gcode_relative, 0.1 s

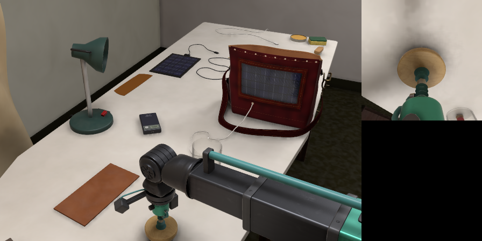R 592 444 19, 0 0 -100, 91 41 0, 0. Camera -24 543 709, 83 -20 -53, -23 -97 0

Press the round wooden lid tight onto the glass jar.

G91 G1 X0.0 Y0.0 Z9.9
